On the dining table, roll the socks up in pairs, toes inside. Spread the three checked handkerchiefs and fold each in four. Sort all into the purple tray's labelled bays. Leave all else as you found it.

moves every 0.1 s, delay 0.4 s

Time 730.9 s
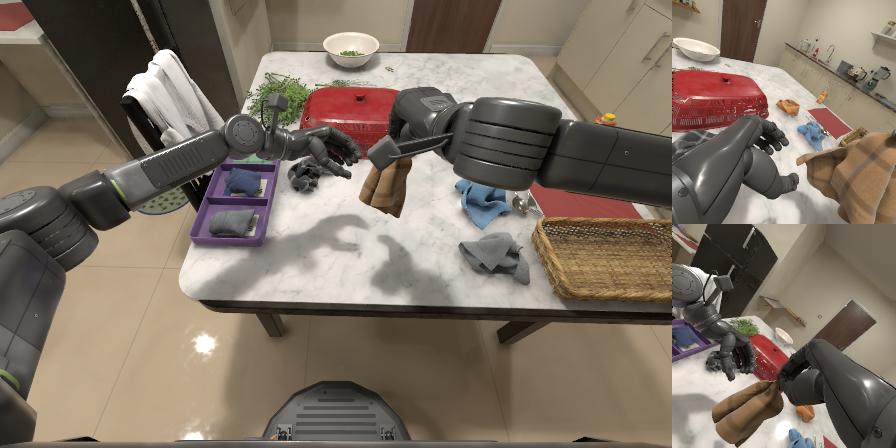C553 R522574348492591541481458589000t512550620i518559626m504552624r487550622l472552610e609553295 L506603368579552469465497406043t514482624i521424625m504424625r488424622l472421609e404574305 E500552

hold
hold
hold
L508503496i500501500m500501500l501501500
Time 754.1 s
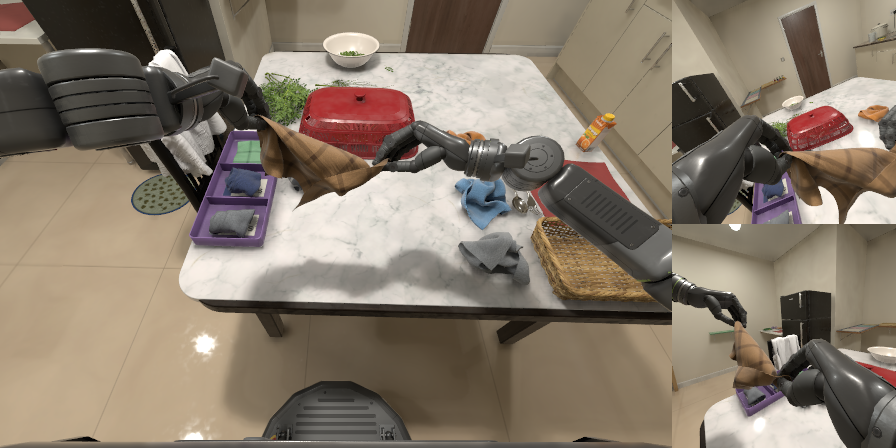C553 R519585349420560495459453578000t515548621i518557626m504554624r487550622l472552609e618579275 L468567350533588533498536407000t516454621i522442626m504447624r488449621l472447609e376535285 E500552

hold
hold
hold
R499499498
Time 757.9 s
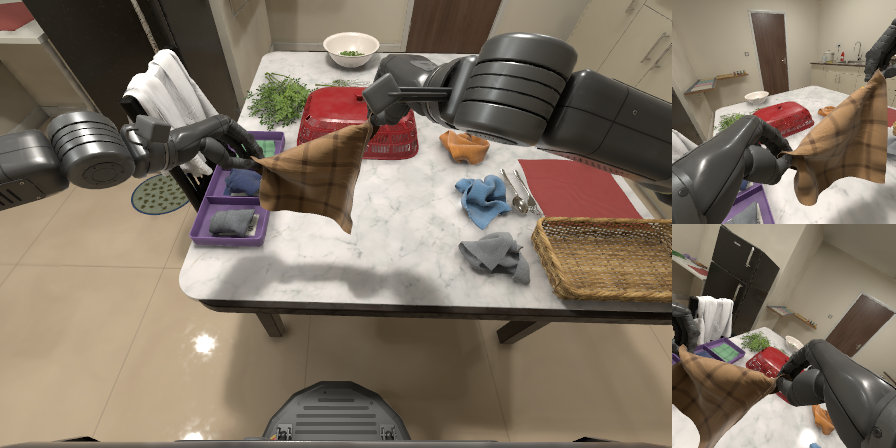C553 R513563349475590536482459590000t516548621i518557626m504553624r487550622l472552609e605554299 L462586350561579508479526406000t516454621i522442626m504447624r488449621l472447609e368546273 E500552

Lt499513503m500495500r500493500l500494500
Lt499510503l500496500
Lt500506501i500496501m500496501r500496500l500495500
Lt500502500
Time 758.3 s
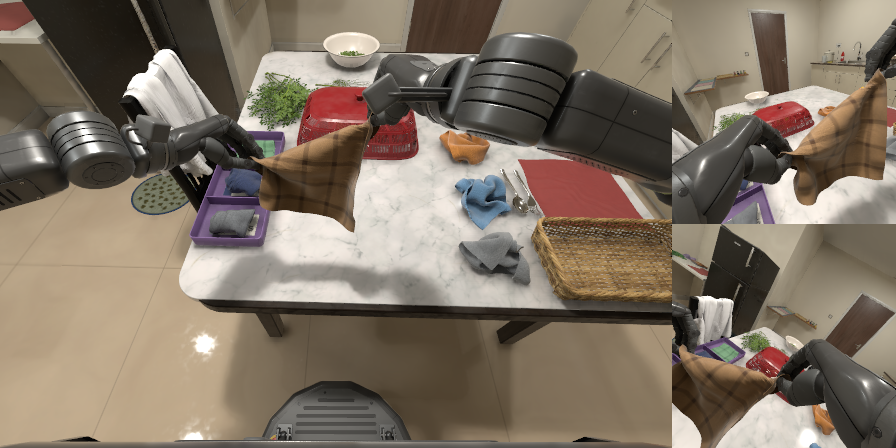C553 R513563349475590536482459590000t516548621i518557626m504553624r487550622l472552609e605554299 L462586350561579508479526406000t516456622i522442625m504445625r488445621l472444609e368546273 E500552

Li500498500m500498500
hold
Lt500503500i500497500m500498500r500497500l500497500
Li500497500
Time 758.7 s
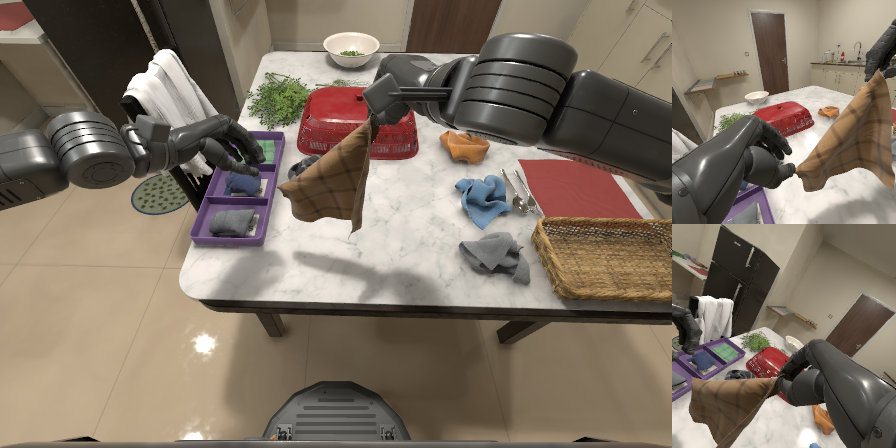C553 R513563349475590536482459590000t516548621i518557626m504553624r487550622l472552609e605554299 L462586350561579508479526406014t515468625i521439625m504439625r488439621l472437609e368546273 E500552

Lt500502500
hold
L500498499t500502500i500498500m500498500r500498500l500498500
L498496499
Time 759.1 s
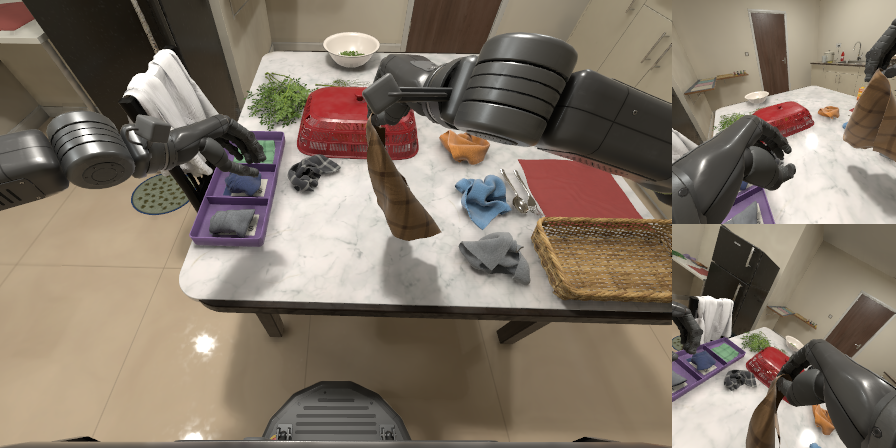C553 R513563349475590536482459590000t516548621i518557626m504553624r487550622l472552609e605554299 L462586350561579508479526406016t515469624i521438625m504437625r488437621l472435609e368546273 E500552

L494493498t500504500i500497500m500496500r500497500l500497500e498493496
L490490498
L488488498t500503500i500497500m500496500r500497500l500497500
L487490498t500503500i500497500r500497500l500497500
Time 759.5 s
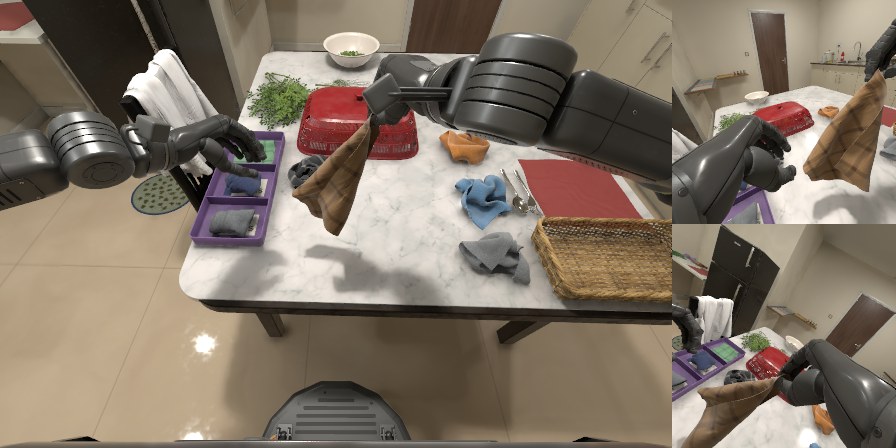C553 R513563349475590536482459590000t516548621i518557626m504553624r487550622l472552609e605554299 L462586350561579508479526406021t515471624i521435625m504435625r488434621l472432609e368546273 E500552

L487494499498500500500i500497500m500498500r500497500
L487499500495501499500
L488504501493501498500t500502500m500499500l500499500
L488509501492501497500i500499500m500499500l500499500
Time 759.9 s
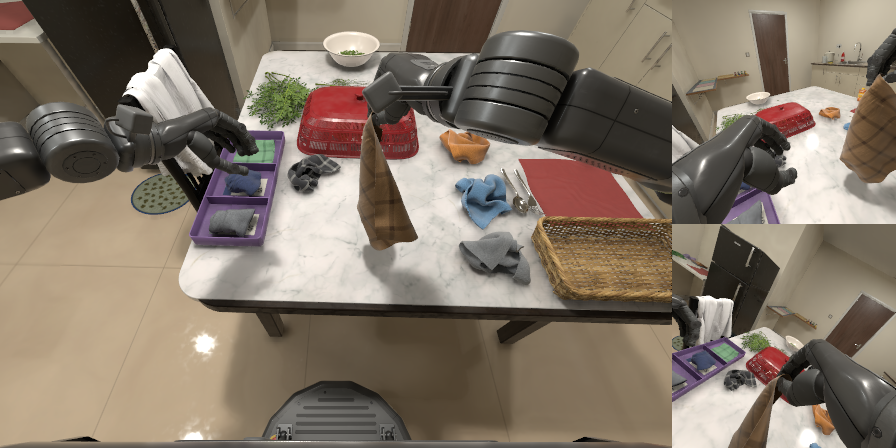C553 R513563349475590536482459590000t516548621i518557626m504553624r487550622l472552609e605554299 L458582350561579508479526406029t515475624i521431625m504431625r488431621l472429609e366543269 E500552

L488513502492502497500i500499500m500499500r500499500l500498500
L488517502492502497500m500499500
L487521502492502497500t501501500i500499500m500499500r500499500
L486526503492501497500m500499500r500499500
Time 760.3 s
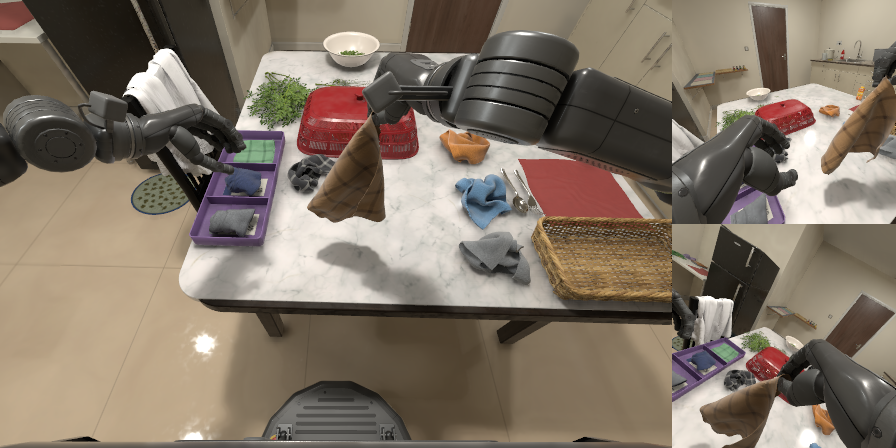C553 R513563349475590536482459590000t516548621i518557626m504553624r487550622l472552609e605554299 L453582350562578503478521405033t514477624i521429625m504429625r488428621l472427609e366544267 E500552

L486530503492501497500t500501500i500499500m500499500r500499500l500499500
L487533503492501497500t500501500m500499500
L489530503493501498500e504510508
L494517501496501499500e503504506
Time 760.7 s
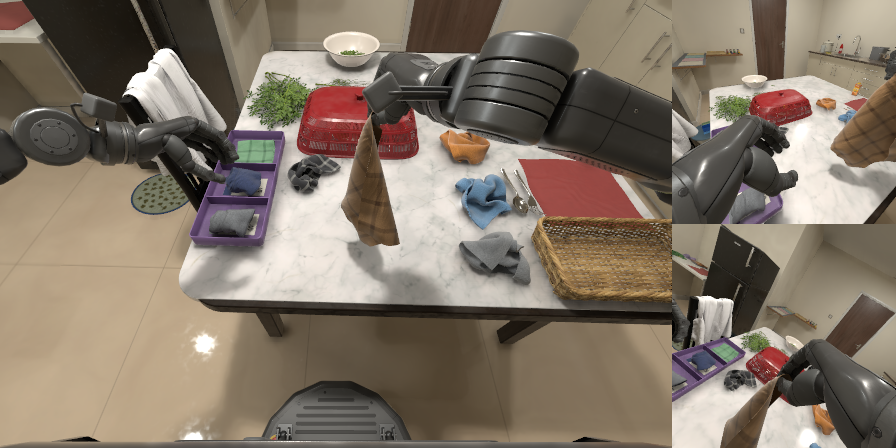C553 R513563349475590536482459590000t516548621i518557626m504553624r487550622l472552609e605554299 L448589351565575492477511403035t515478624i521428625m504428625r487427621l472425609e366547267 E500552

hold
L500499499
R501499498
hold
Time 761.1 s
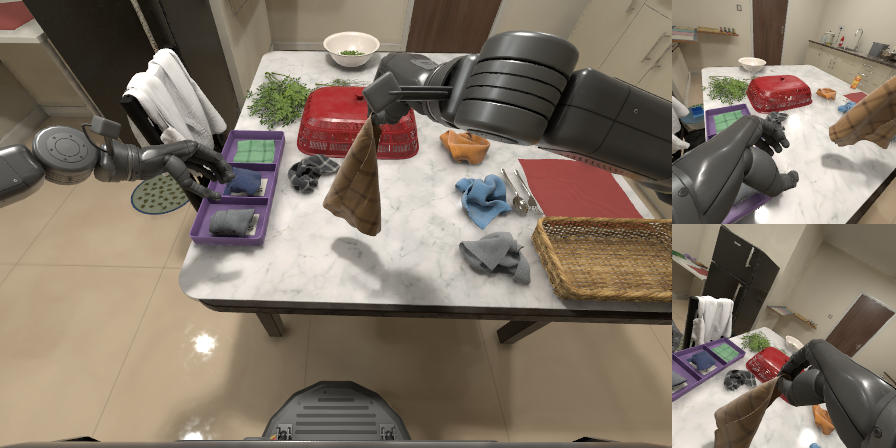C553 R513563349475590536482459590000t516548621i518557626m504553624r487550622l472552609e605554299 L442602352568571483475501403037t515479624i521427625m504427625r487427621l472424609e367552270 E500552

hold
R501499499
hold
hold
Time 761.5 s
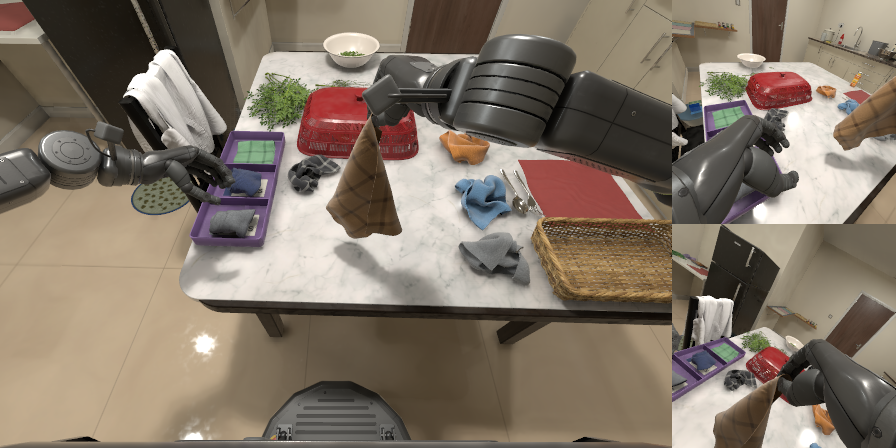C553 R513564349475590536483459590000t516548621i518557626m504553624r487550622l472552609e605554299 L441604352568571482475500403037t515479624i521427625m504427625r487427621l472424609e367553270 E500552

hold
hold
hold
hold
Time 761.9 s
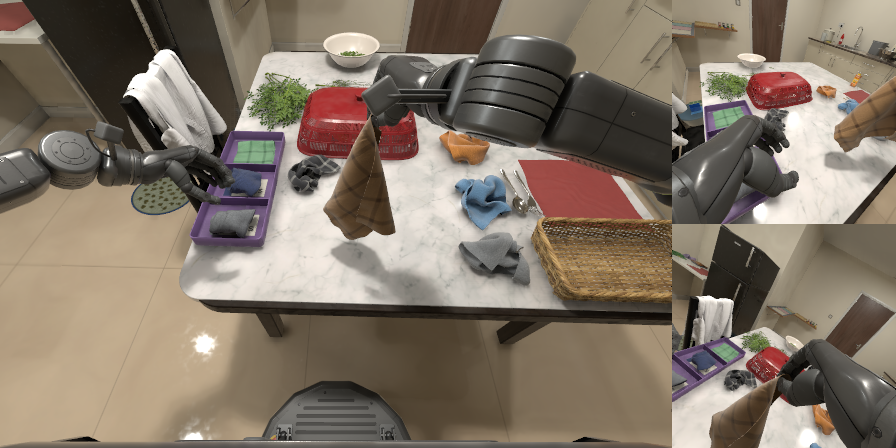C553 R513564349475590536482459590000t516548621i518557626m504553624r487550622l472552609e605554299 L441604352568571482475500403037t515479624i521427625m504427625r487427621l472424609e367553270 E500552

hold
hold
hold
hold
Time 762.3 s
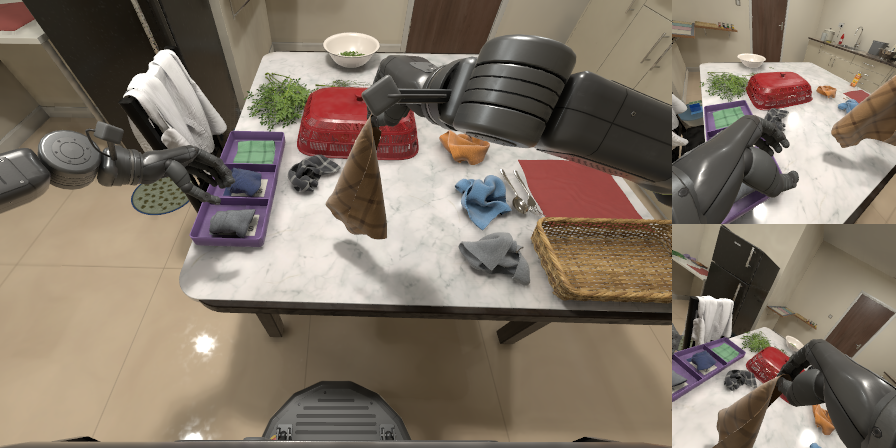C553 R513564349475590536482459590000t516548621i518557626m504553624r487550622l472552609e605554299 L441604352568571482475500403037t515479624i521427625m504427625r487427621l472424609e367553270 E500552

hold
hold
hold
hold
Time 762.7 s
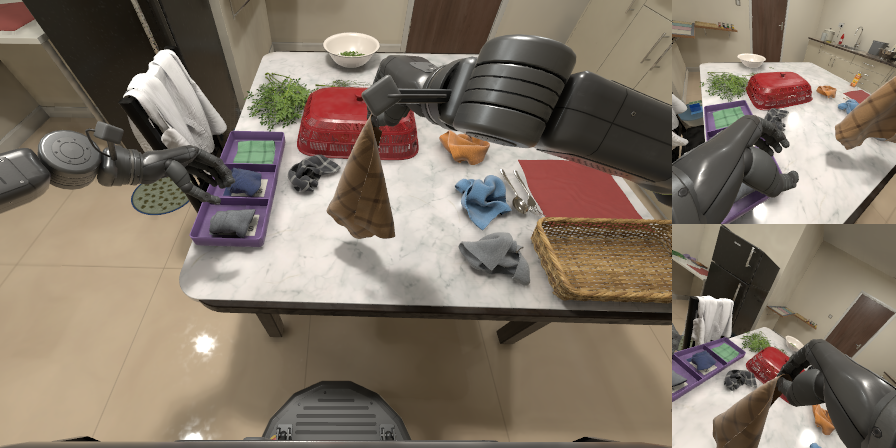C553 R513564349475590536482459590000t516548621i518557626m504553624r487550622l472552609e605554299 L441604352568571482475500403037t515479624i521427625m504427625r487427621l472424609e367553270 E500552

hold
hold
hold
hold
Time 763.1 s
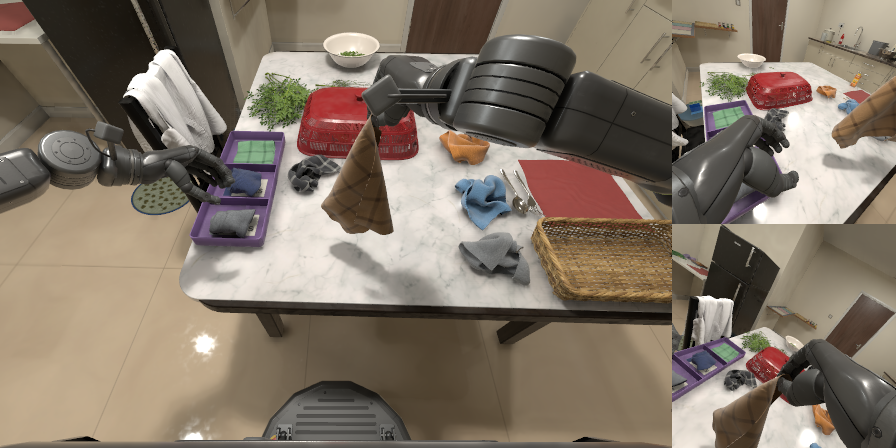C553 R513564349475590536482459590000t516548621i518557626m504553624r487550622l472552609e605554299 L441604352568571482475500403037t515479624i521427625m504427625r487427621l472424609e367553270 E500552

hold
hold
hold
hold
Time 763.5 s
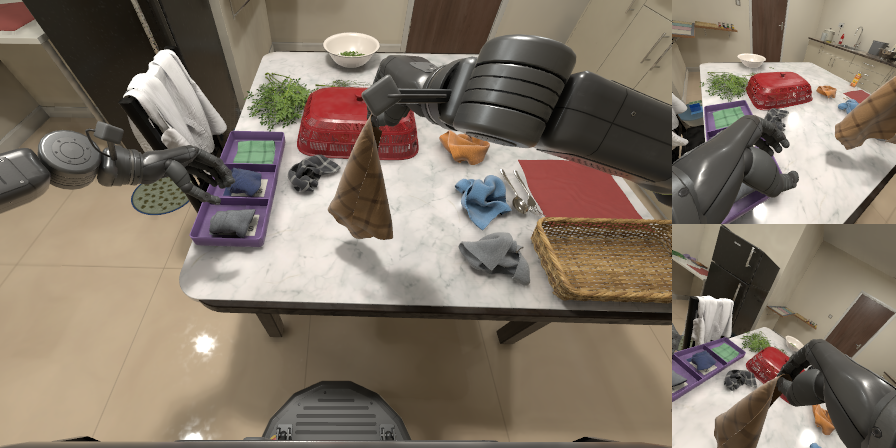C553 R513564349475590536482459590000t516548621i518557626m504553624r487550622l472552609e605554299 L441604352568571482475500403037t515479624i521427625m504427625r487427621l472424609e367553270 E500552

hold
hold
hold
hold
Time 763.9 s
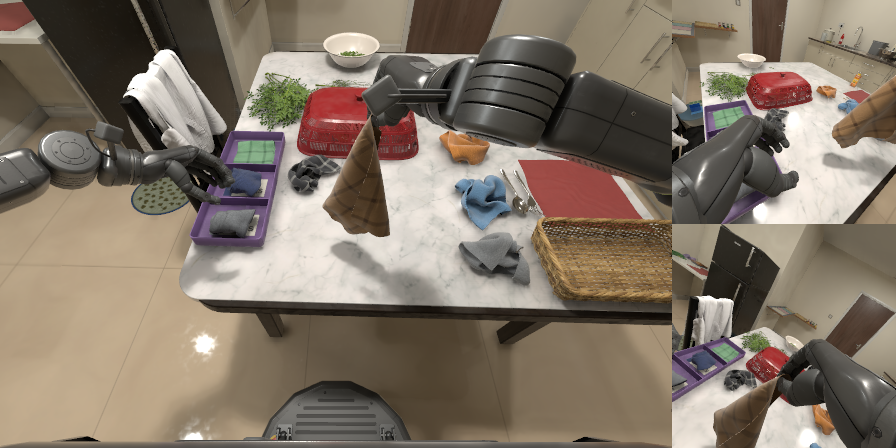C553 R513564349475590536482459590000t516548621i518557626m504553624r487550622l472552609e605554299 L441604352568571482475500403037t515479624i521427625m504427625r487427621l472424609e367553270 E500552

hold
hold
hold
hold
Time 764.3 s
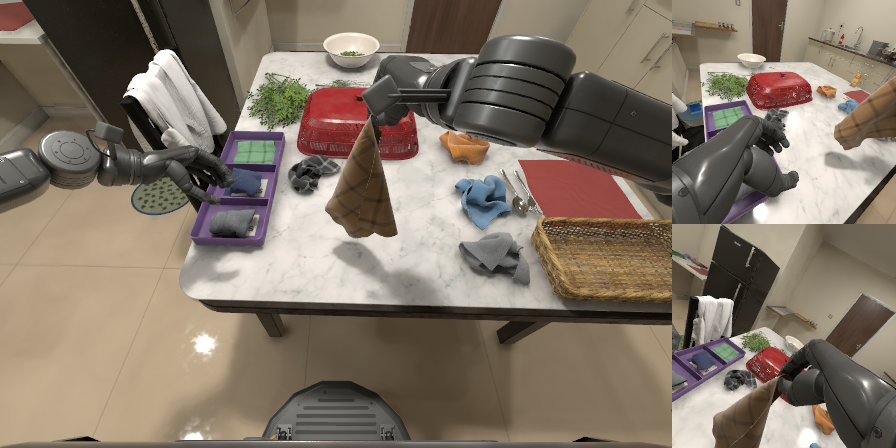C553 R513564349475590536482459590000t516548621i518557626m504553624r487550622l472552609e605554299 L441604352568571482475500403037t515479624i521427625m504427625r487427621l472424609e367553270 E500552

hold
hold
hold
hold
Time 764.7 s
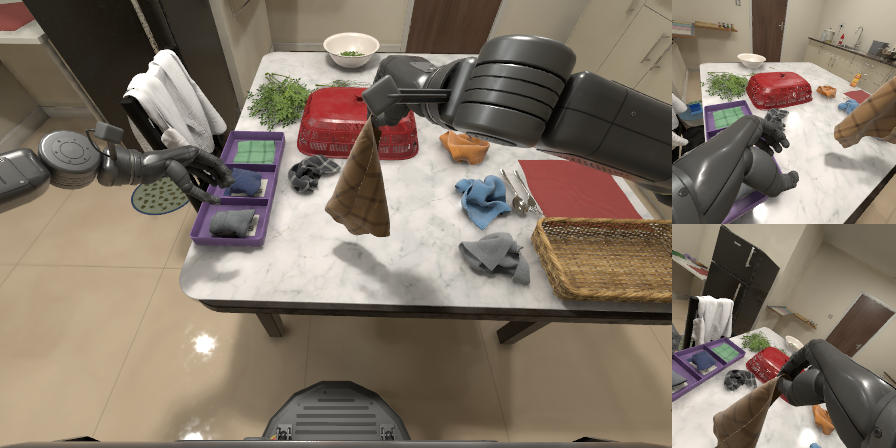C553 R513564349475590536482459590000t516548621i518557626m504553624r487550622l472552609e605554299 L441604352568571482475500403037t515479624i521427625m504427625r487427621l472424609e367553270 E500552

hold
hold
hold
hold
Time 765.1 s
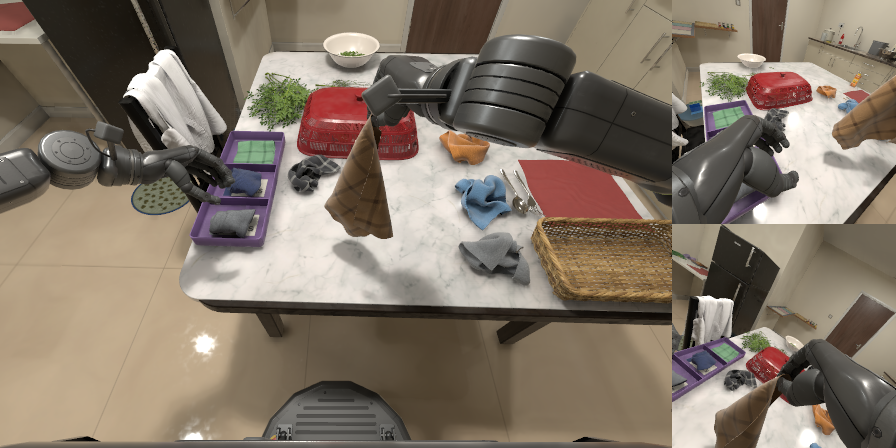C553 R513564349475590536482459590000t516548621i518557626m504553624r487550622l472552609e605554299 L441604352568571482475500403037t515479624i521427625m504427625r487427621l472424609e367553270 E500552

hold
hold
hold
hold
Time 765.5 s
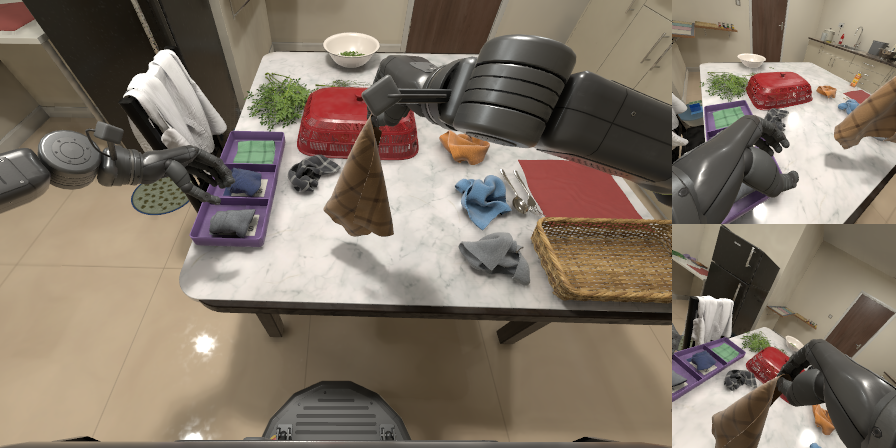C553 R513564349475590536482459590000t516548621i518557626m504553624r487550622l472552609e605554299 L441604352568571482475500403037t515479624i521427625m504427625r487427621l472424609e367553270 E500552

hold
hold
hold
hold
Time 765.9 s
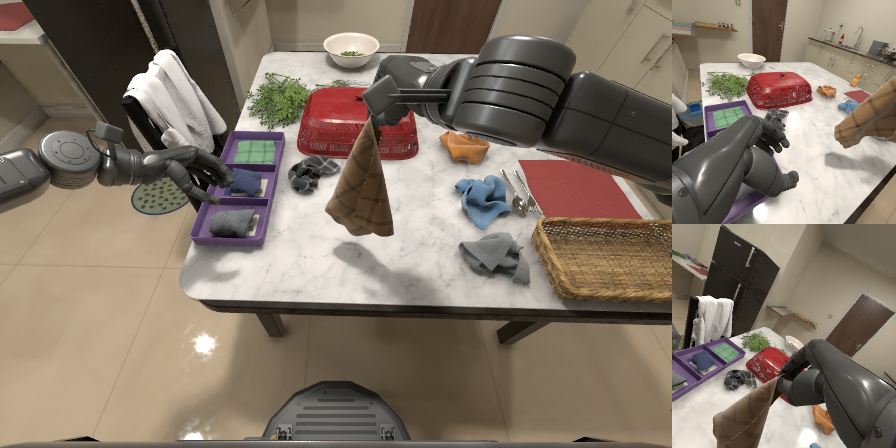C553 R513564349475590536482459590000t516548621i518557626m504553624r487550622l472552609e605554299 L441604352568571482475500403037t515479624i521427625m504427625r487427621l472424609e367553270 E500552

hold
hold
hold
L503499498500500499500
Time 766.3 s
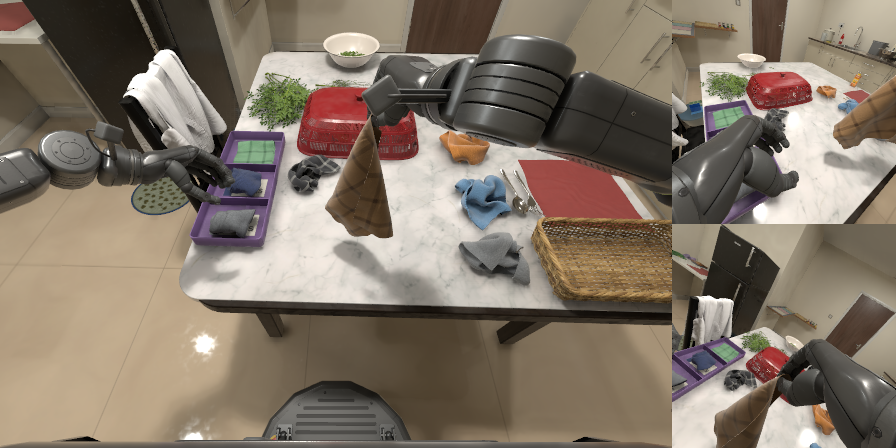C553 R513564349475590536482459590000t516548621i518557626m504553624r487550622l472552609e605554299 L441604352568571482475500403037t515479624i521427625m504427625r487427621l472424609e367553270 E500552

L512499492500498495500
L522499486499496491500
L527499482499494489500
L528499482499494488500
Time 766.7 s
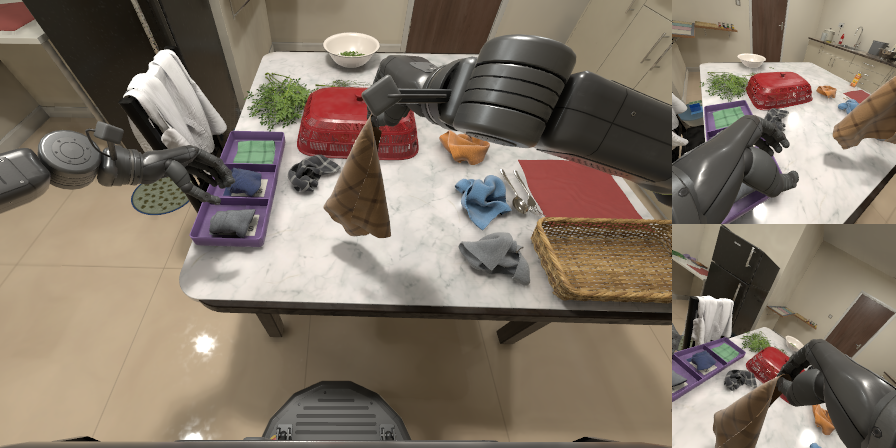C553 R513564349475590536482459590000t516548621i518557626m504553624r487550622l472552609e605554299 L441604352568571482475500403037t515479624i521427625m504427625r487427621l472424609e367553270 E500552

L527499483499495488500
L527500485499495488500t500499500m500501500l500501500
L527500486499495488500
L527501486499495488500
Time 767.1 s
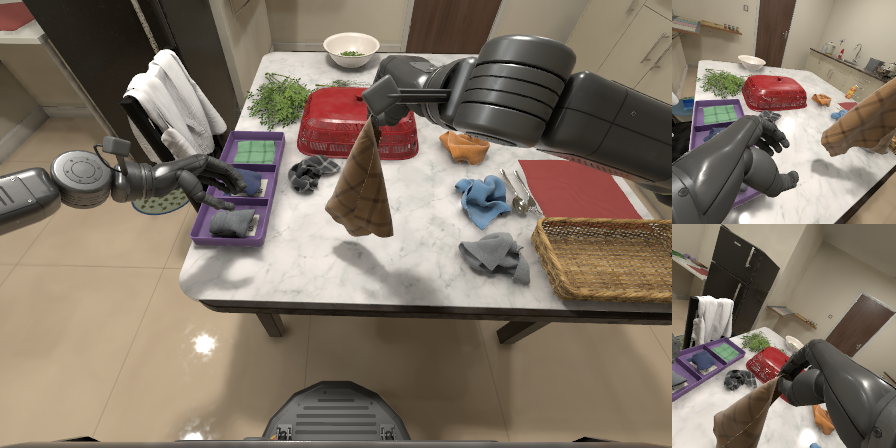C553 R513564349475590536482459590000t516548621i518557626m504553624r487550622l472552609e605554299 L452604346579560486482502402037t515479624i521427625m504427625r487427621l472424609e366555268 E500552

L527501487499494488500
L527501488499494488500
L526500489499496490500
L525500491499497492500
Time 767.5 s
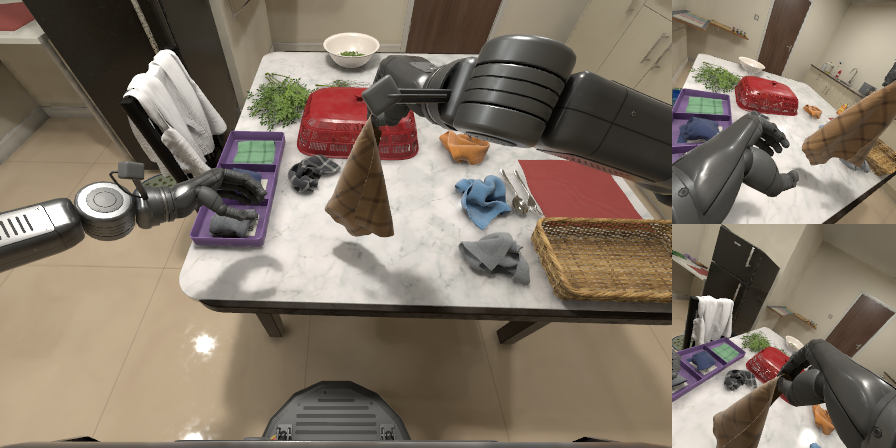C553 R513564349475590536482459590000t516548621i518557626m504553624r487550622l472552609e605554299 L463604341589545492489502401036t515479624i521427625m504428625r487427621l472425609e366561266 E500552

L526500492500497493500e508519506
L526501492500497493500
L525502491500497493500
L524502492499497494500
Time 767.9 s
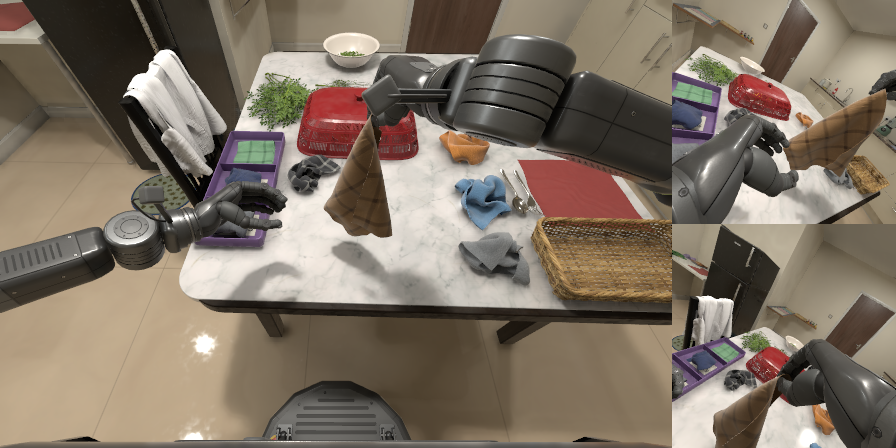C553 R513564349475590536482459590000t516548621i518557626m504553624r487550622l472552609e605554300 L473604337595532497496502400036t515479624i521427625m504428625r487427621l472425609e369572266 E500552

L524502493499497494500
L524502494500497494500
L524503494500497494500
L522503495499497494500
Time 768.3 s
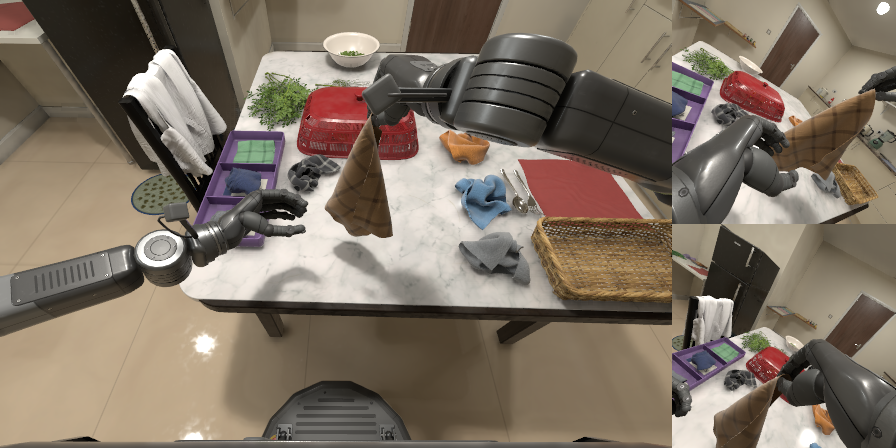C553 R513563349475590536482459590000t516548621i518557626m504553624r487550622l472552609e605554300 L484604334597522501501501400036t515479624i521427625m504428625r487427621l472425609e373579269 E500552

L514502497
L506500499
hold
hold
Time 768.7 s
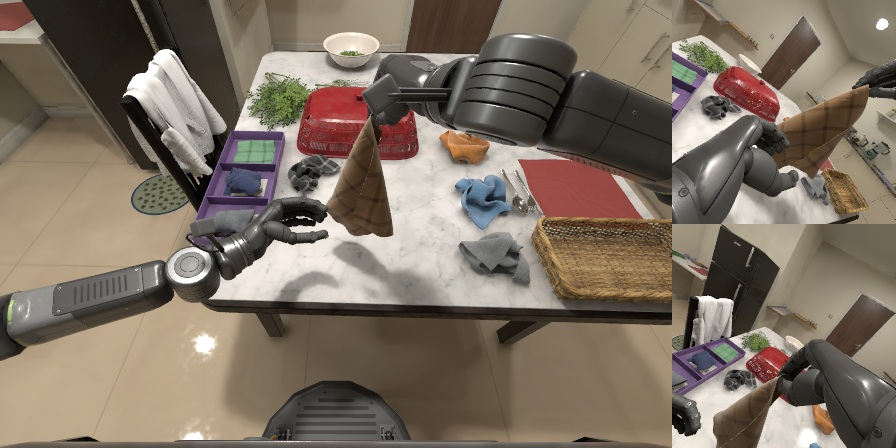C553 R513563349475590536482459590000t516548621i518557626m504553624r487550622l472552609e605554300 L492605332599515505504501400036t515479624i521427625m504428625r487427621l472425609e377586271 E500552

hold
L506501502
L512502505
L515502506
L515502504r500501500
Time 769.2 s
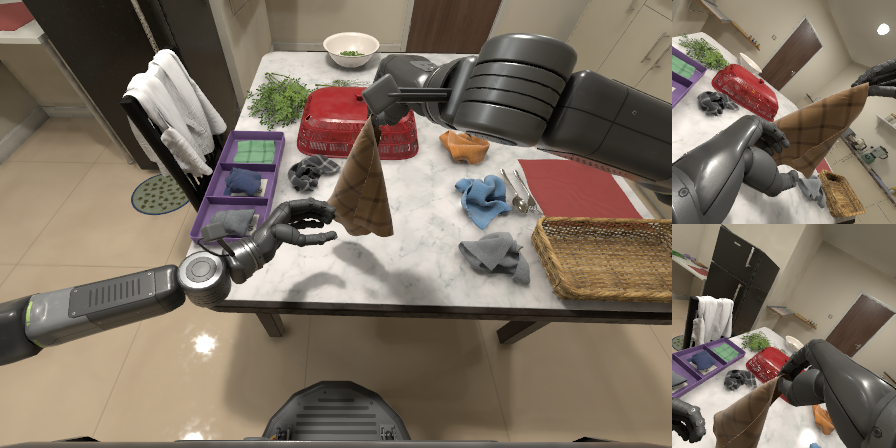C553 R513563349475590536482459590000t516548621i518557626m504553624r487550622l472552609e605554300 L495605332599513506506500400036t515479624i521427625m504428625r487427621l472425609e380589272 E500552

L514501502i500501500
L514501499t500499500i500502500m500501500r500502500l500501500
L513501499t500496500
L512500499t500498500i500502500m500502500l500502500
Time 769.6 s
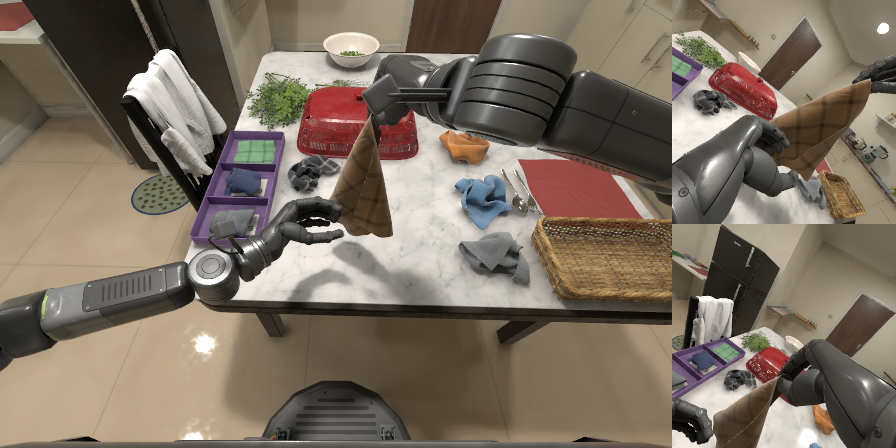C553 R513563349475590536483459590000t516548621i518557626m504553624r487550622l472552609e605554299 L499606334599513505506500400036t515479624i521427625m504428625r487427621l472425609e384591276 E500552

L512500499t500497500i500502500r500501500
L511500499t500501500i500501500
L507500499
hold
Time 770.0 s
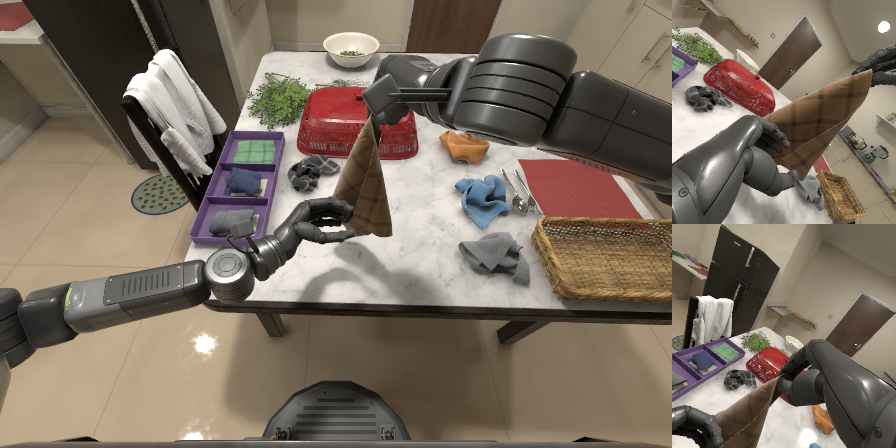C553 R513563349475590536483459590000t516548621i518557626m504553624r487550622l472552609e605554300 L505607334599513505505500400032t515476624i521429625m504429625r487428621l472426609e387593280 E500552

hold
hold
hold
hold
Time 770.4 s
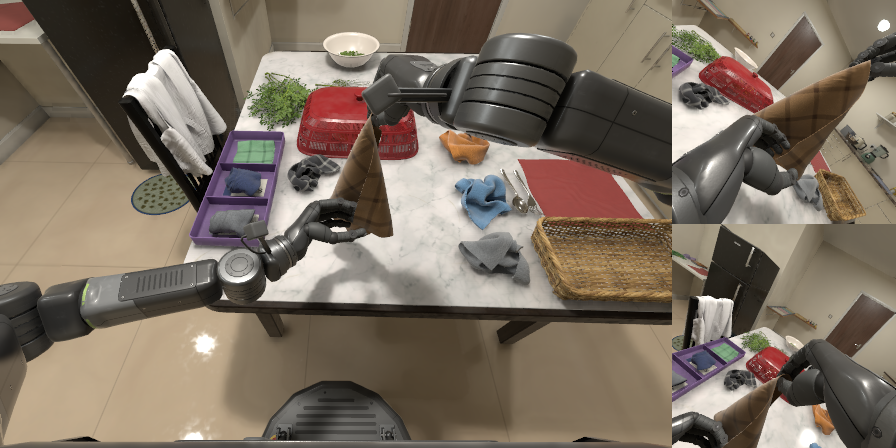C553 R513563349475590536483459590000t516548621i518557626m504553624r487550622l472552609e605554299 L508607334599513505506500400031t515476624i521430625m504430625r488429621l472427609e390593282 E500552

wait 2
Lt500499500m500501500r500503500l500503500
Lt500492498i500504499m500502499
Lt500498500i500502500m500502500r500501500
Lt500495499i500502500m500502500r500501500
Lt501488497i500506499m500504499
Lt500499500i500501500m500501500
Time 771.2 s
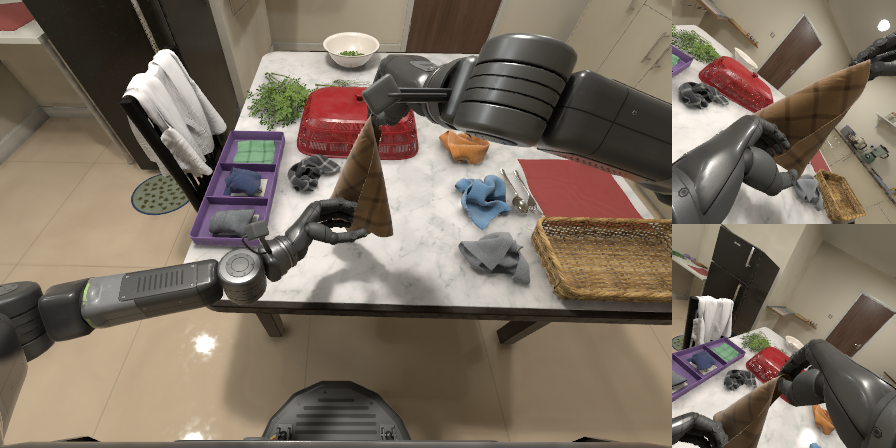C553 R513563349475590536483459590000t516548621i518557626m504553624r487550622l472552609e605554299 L508607334599513505506500400031t515476624i521430625m504430625r488431621l472429609e390593282 E500552

Lt500494499i500504499m500502499r500503500l501503500
Lt499506502i500498501m500499501
Lt501494499i500503500m500502500
Lt500504502i500499501m500501501l500501500
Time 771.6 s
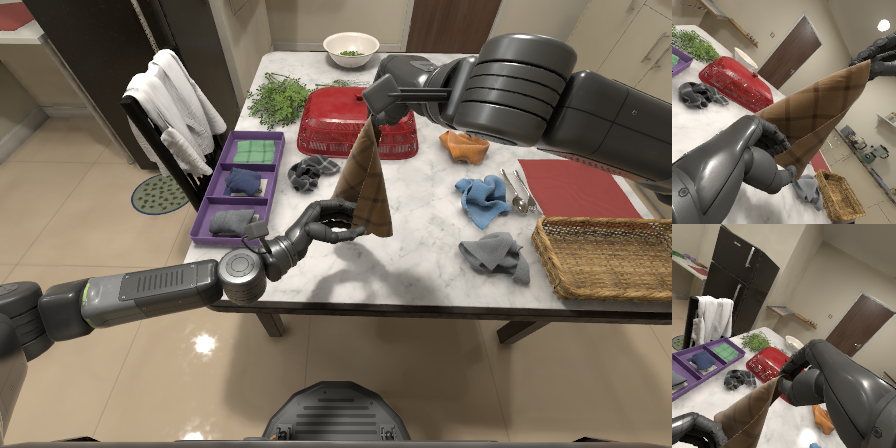C553 R513563349475590536483459590000t516548621i518557626m504553624r487550622l472552609e605554299 L508607334599513505506500400016t516466622i521436624m504434625r488432621l472430609e390593282 E500552

Lt500497500i500502500m500501500
Lt499504501i500499500m500501500
Lt500502500i500501500r500504500l500504500
Lt500496499i500503499m500502499
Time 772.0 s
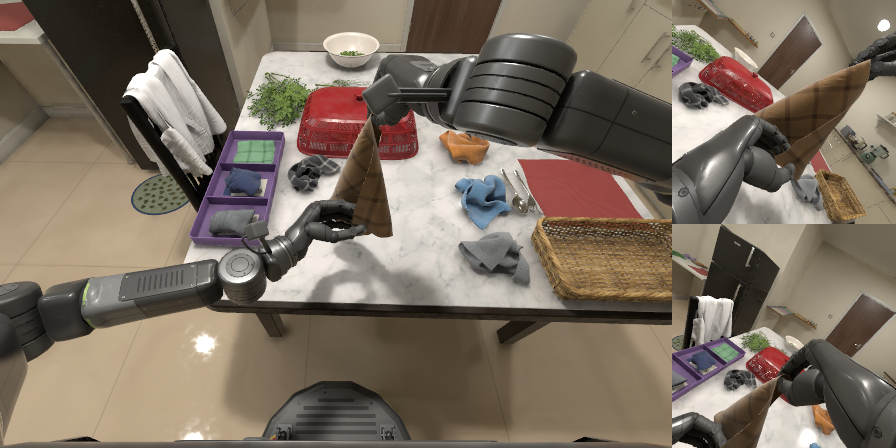C553 R513563349475590536483459590000t516548621i518557626m504553624r487550622l472552609e605554299 L508607334599513505506500400017t515468623i521436625m504434625r488435621l473433609e390593282 E500552

Lt500499500i500501500m500502500r500501500l500502500
Lt500496499i500501500m500501500r500501500
Lt501488496i500506498m500503499
Lt500501500i500499500m500499500
Lt501495499i500502500m500502500
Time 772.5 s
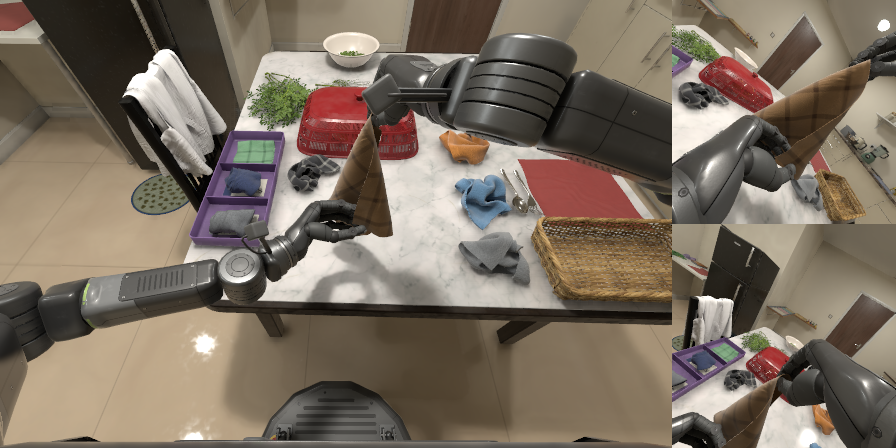C553 R513563349475590536483459590000t516548621i518557626m504553624r487550622l472552609e605554299 L508607334599513505506500400014t515466624i521438625m504437625r488438621l473437609e390593282 E500552

Lt499507503i500497502m500500501
Lt500500501i500501500r500503500l500504500
Lt501491497i500505498m500503499r500504500l500505500
Lt500500501i500503500m500504500r500502500l500503500
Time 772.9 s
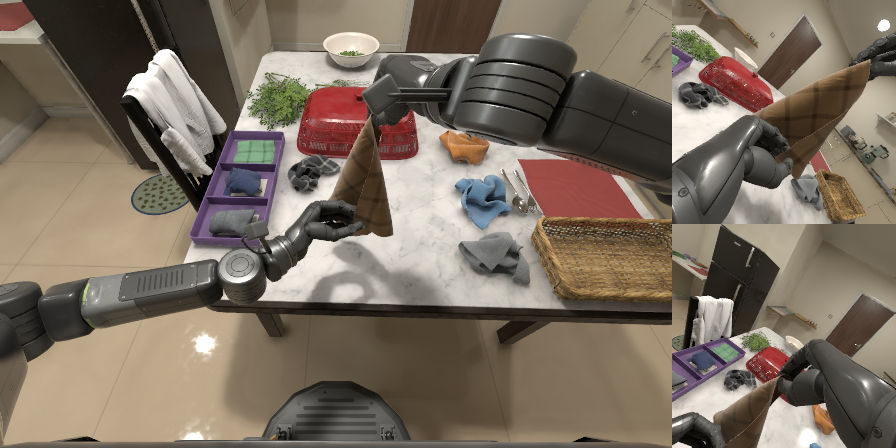C553 R513563349475590536483459590000t516548621i518557626m504553624r487550622l472552609e605554299 L508607334599513505506500400005t516460622i521441624m504438624r488439621l473436609e390593282 E500552

Lt500497500i500502500m500501500r500503500l500502500
Lt501490496i499506498m500503499l500502500
Lt502481492i499510496m500505498r500504500l500504500
Lt503478489i499513495m500507497
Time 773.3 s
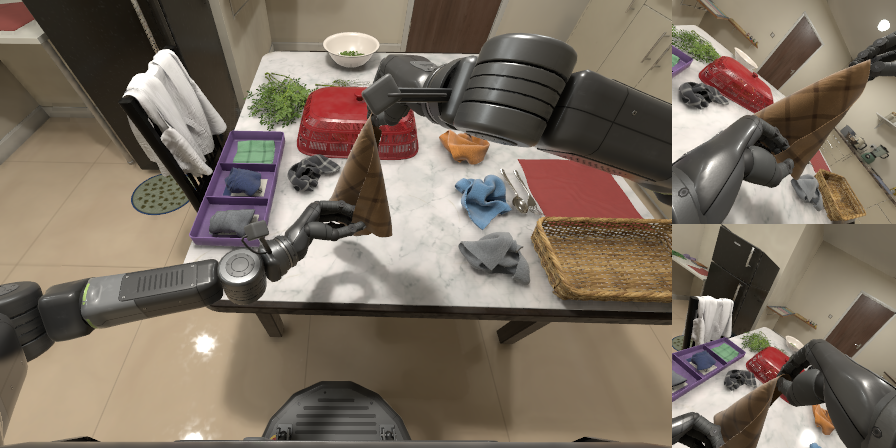C553 R513563349475590536482459590000t516548621i518557626m504553624r487550622l472552609e605554299 L508607334599513505506500400001t516458622i521443624m504441625r488442621l472441609e390593282 E500552

Lt503478489
Lt503478488i499515494m500504498
Lt504477488m501504498r500501500
Lt503480489i500516493l500501500
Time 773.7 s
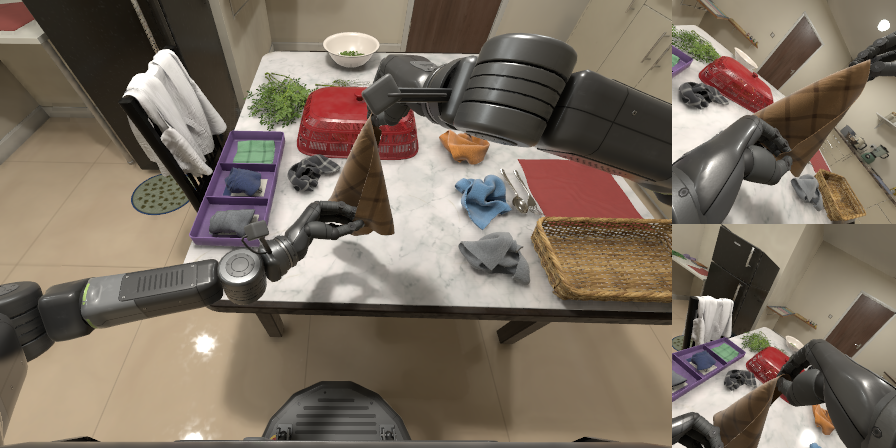C553 R513563349475590536482459590000t516548621i518557626m504553624r487550622l472552609e605554299 L508607334599513505506500400000t515455622i521443624m504445623r488446621l472444610e390593282 E500552

hold
Li500517493m500505498
hold
Lt503481490
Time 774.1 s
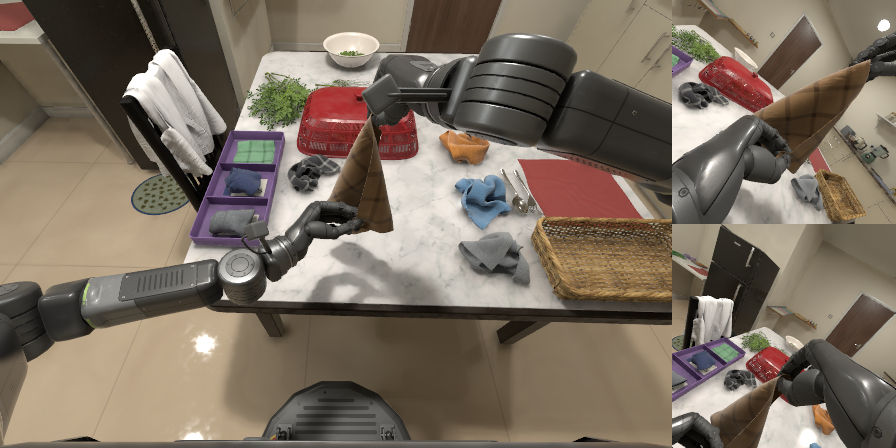C553 R513563349475590536482459590000t516548621i518557626m504553624r487550622l472552609e605554299 L508607334599513505506500400000t515452620i520443625m504445623r488447621l472445609e390593282 E500552

Lr500501500
hold
hold
Lt503480489l500501500
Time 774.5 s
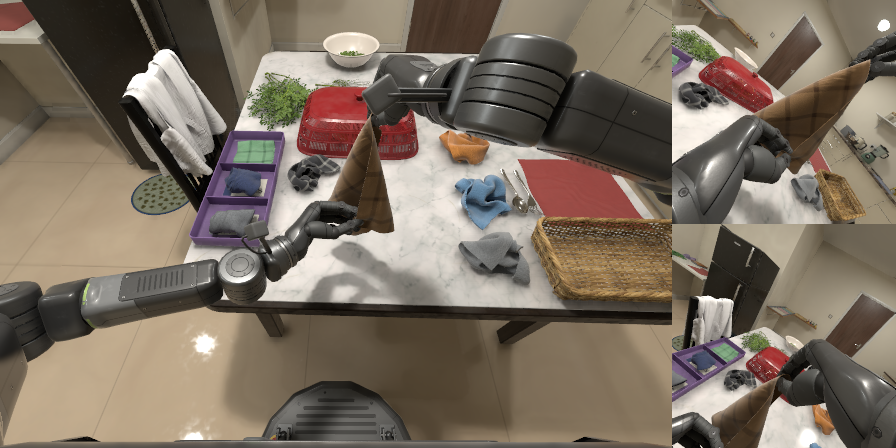C553 R513563349475590536483459590000t516548621i518557626m504553624r487550622l472552609e605554299 L508607334599513505506500400000t516451620i522444625m504446623r488447621l472446609e390593282 E500552

hold
Le500497502
Le499489509
Le499482515
Le500478519
Le501476520
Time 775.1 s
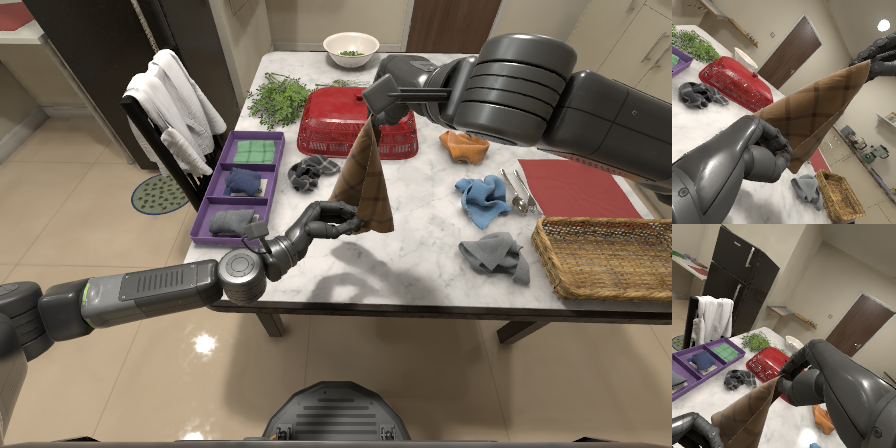C553 R513563349475590536483459590000t516548621i518557626m504553624r487550622l472552609e605554299 L508607334599513505506500400000t516451620i522444625m504446623r488448621l472446609e390593282 E500552

Le503474520
Le505474520
Le507473520
L500499499e509473520
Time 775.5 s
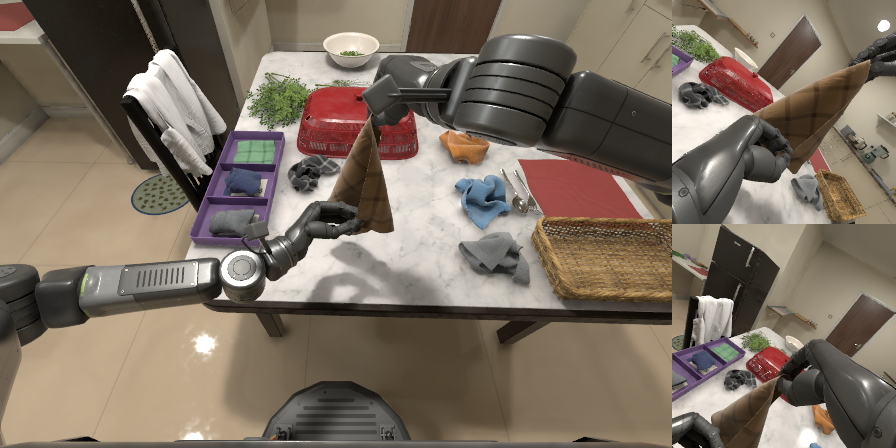C553 R513563349475590536483459590000t516548621i518557626m504553624r487550622l472552609e605554299 L508607334599513506506500400000t516451620i522444625m504446623r488448621l472446609e389587287 E500552

L500498499e511471520
R503500499499500500500 L497498499501503502500e505474513
R508500498498500499500 L494497500502507506500
R510500498498500499500 L492497500502509508500
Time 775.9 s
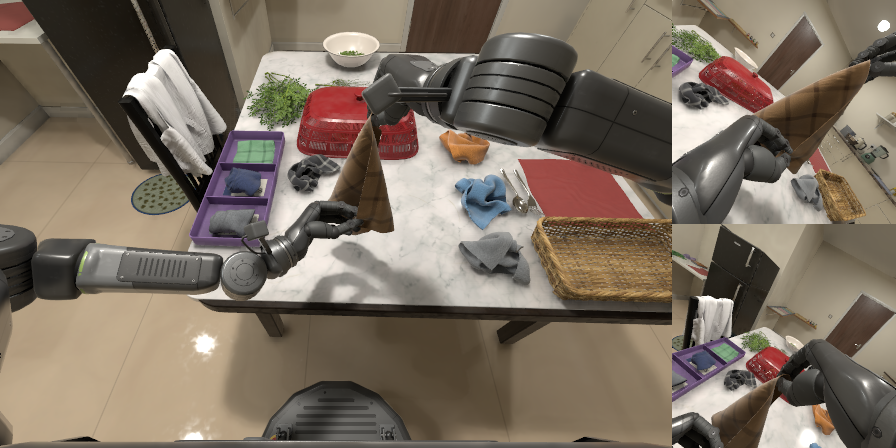C553 R513563349475590536483459590000t516548621i518557626m504553624r487550622l472552609e605554299 L508607334599513506506500400000t516451620i522444625m504446623r488448621l472446609e392574297 E500552

R510500497498500499500 L493496500503509509500
R510501497498500499500 L493497500503509509500
R511501498498501499500 L493496501503510509500
R510501498498501499500 L493496501502510509500
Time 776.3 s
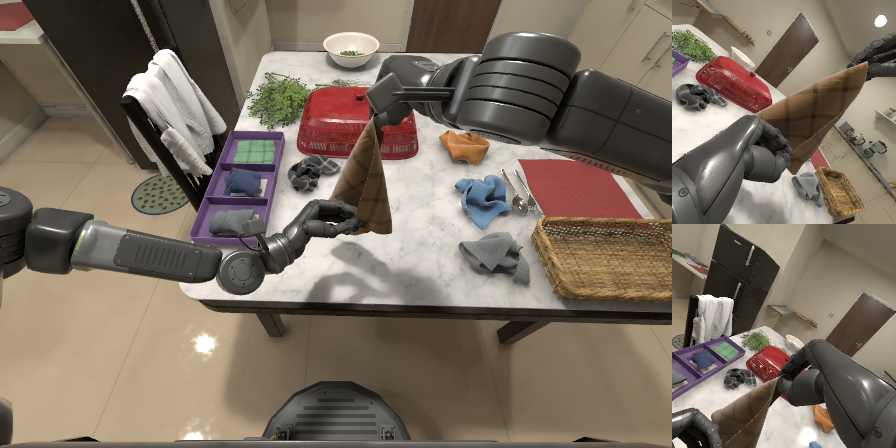C553 R515564348476591534482461590000t516548621i518557626m504553624r487550622l472552609e607554298 L506607334598518500500501400000t516451620i522444625m504446623r488448621l472446609e392564300 E500552

R510501498498500499500 L493495501502509509500
R510502497498500499500 L493494500502509509500t503481490
R510502497498500499500 L494494500502509508500
R509503497498501499500 L494494501503510508500m500506498
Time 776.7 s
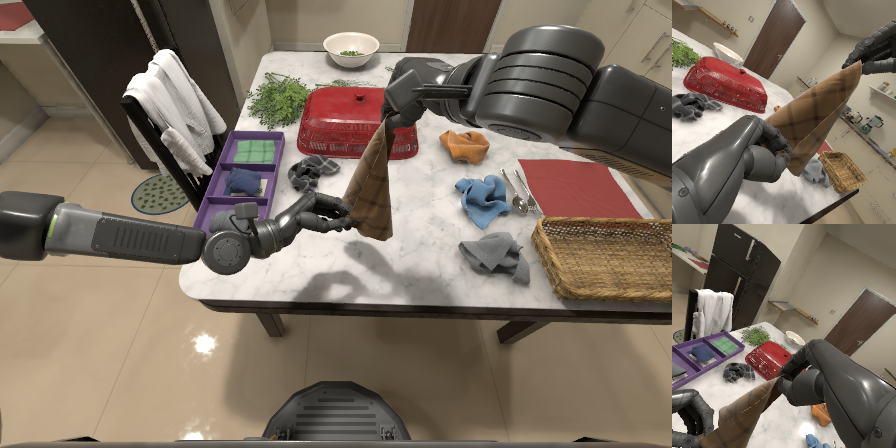C553 R519564348477592532482463591000t516548621i518557626m504553624r487550622l472552609e609554296 L504607334595529489487504401000t516451620i522444625m504446623r488448621l472446609e389559299 E500552

R509503497498501499500 L495494501503510509500i498517493
R509504497498500499500 L494494501502509509500
R509503497498500499500 L495493501502509509500r500501500
R509504496498500499500 L494493502503509509500t503481489l500501500e496517493
